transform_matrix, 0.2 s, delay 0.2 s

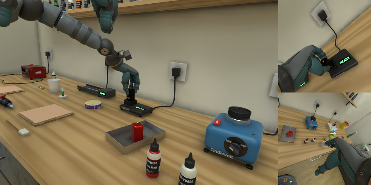R 378 44 310, 0 0 -100, 100 0 0, 96, tips 15 -12 123, 21 106 124, 4 106 125, -13 107 122, -28 104 102. L 517 551 86, 8 4 -100, -78 -62 -9, 24, tips 15 -27 124, 22 -66 124, 5 -65 125, -12 -62 122, -28 -63 109. Camera 448 -190 286, 14 95 -27, 99 -13 5
right matrix: 0.000 1.000 0.000 0.378 1.000 0.000 -0.001 0.044 -0.001 0.000 -1.000 0.310; gripper: 0.096; thumb: 0.015 -0.012 0.123; index: 0.021 0.106 0.124; middle: 0.004 0.106 0.125; ring: -0.013 0.107 0.122; little: -0.028 0.104 0.102
left matrix: 0.616 -0.783 0.081 0.517 -0.787 -0.615 0.040 0.551 0.019 -0.088 -0.996 0.086; gripper: 0.024; thumb: 0.015 -0.027 0.124; index: 0.022 -0.066 0.124; middle: 0.005 -0.065 0.125; ring: -0.012 -0.062 0.122; little: -0.028 -0.063 0.109

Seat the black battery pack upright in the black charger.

right matrix: 0.000 1.000 -0.001 0.379 1.000 0.000 -0.001 0.045 -0.001 -0.001 -1.000 0.310
left matrix: 0.618 -0.784 0.057 0.515 -0.785 -0.619 -0.011 0.554 0.044 -0.037 -0.998 0.061; gripper: 0.009; thumb: 0.019 -0.064 0.108; index: 0.021 -0.049 0.119; middle: 0.004 -0.052 0.121
